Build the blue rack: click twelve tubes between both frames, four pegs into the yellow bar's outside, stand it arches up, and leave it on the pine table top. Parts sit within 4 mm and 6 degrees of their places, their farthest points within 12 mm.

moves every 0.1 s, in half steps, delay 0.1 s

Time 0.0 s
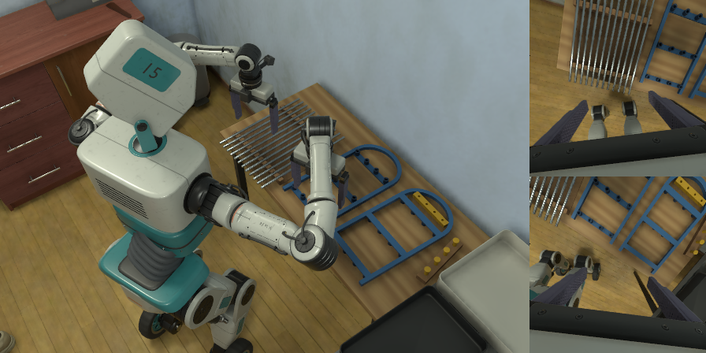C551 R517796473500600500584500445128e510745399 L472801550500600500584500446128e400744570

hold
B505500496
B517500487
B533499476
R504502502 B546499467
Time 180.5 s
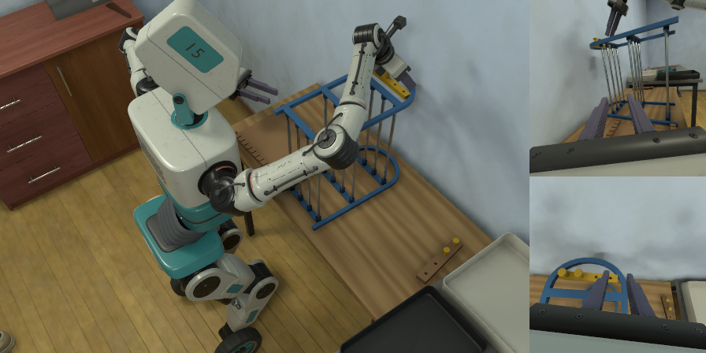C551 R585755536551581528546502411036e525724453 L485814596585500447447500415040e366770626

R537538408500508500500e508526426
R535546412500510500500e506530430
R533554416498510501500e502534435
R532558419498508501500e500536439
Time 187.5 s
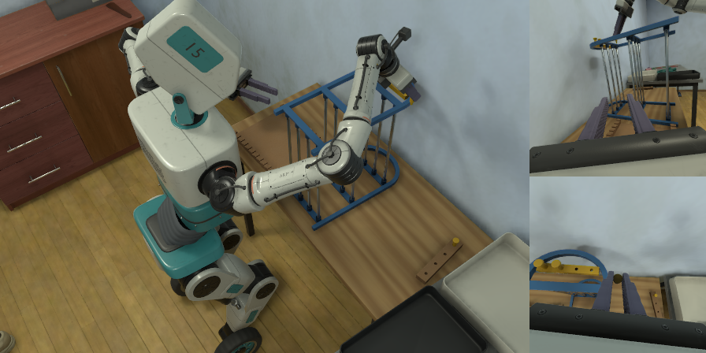C551 R586755529552582525546498411018e527728444 L485814596585500447447500415040e366770626

R476496597504492502500e494492577
R477508585504492502500e494498565
R485514559
R492516533502496499500
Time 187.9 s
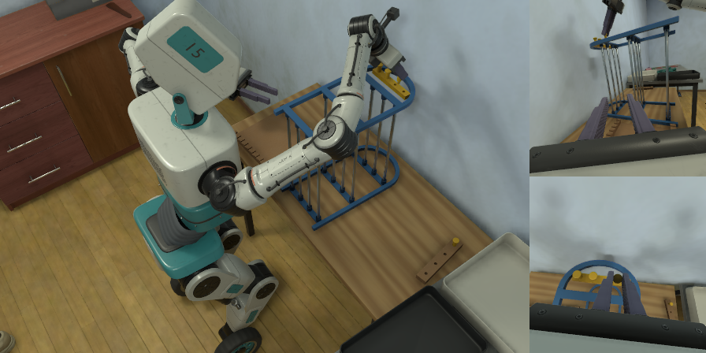C551 R580755549549582529551500414018e526725461 L485814596585500447447500415040e366770626

R497514514
R498508504
R500502500
hold
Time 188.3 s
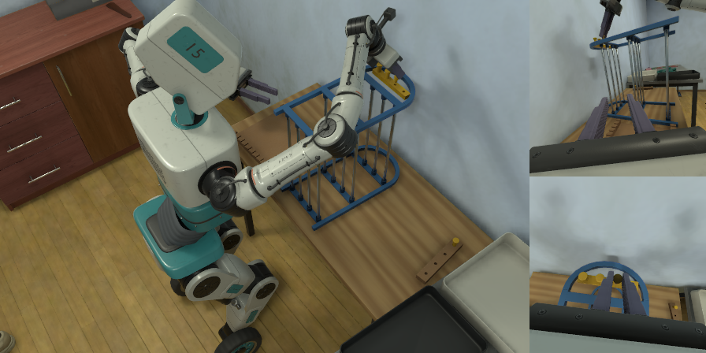C551 R580757552549582530552500415018e526727464 L485814596585500447447500415040e366770626

hold
R497504499
R496508498
R499510498
R503508501
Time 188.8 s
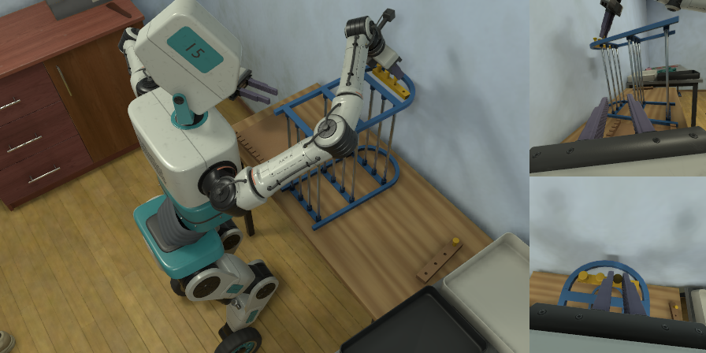C551 R579758552549582530552500415018e526727463 L485814596585500447447500415040e366770626

R504508502
R504508502
R504512502
R503518501498500501500
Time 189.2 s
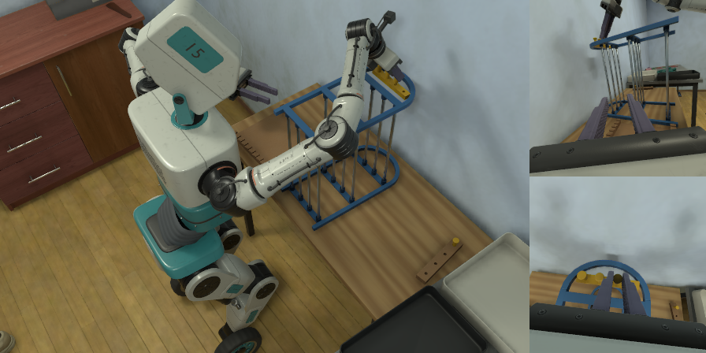C551 R580760552549582530553500415018e527728463 L485814596585500447447500415040e366770626

R503528501498500504500
R504536500496502505500
R506540499494502506500
R506538499494500506500
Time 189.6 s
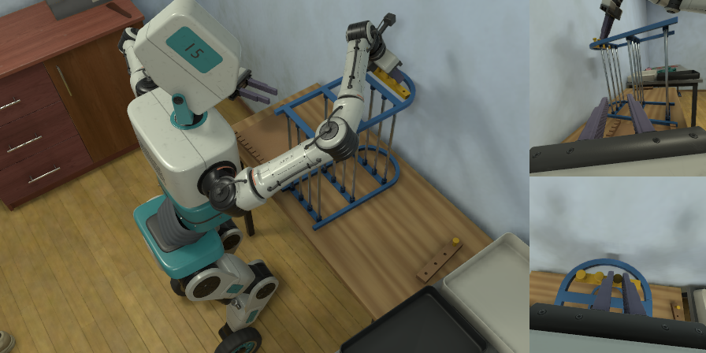C551 R580762553548582530552500415018e527729464 L484814595585500447447500415040e366770626

R506538499
hold
hold
R502520499497500502500
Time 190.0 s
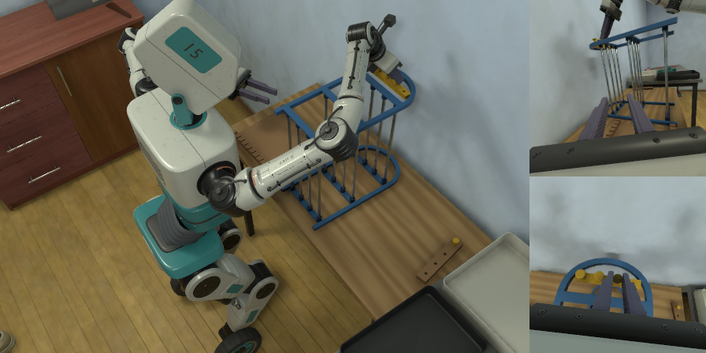C551 R580763553549582530552500415018e528729464 L484814595585500447447500415040e366770626

R500504500498500501510
R500500500499500503508
hold
hold
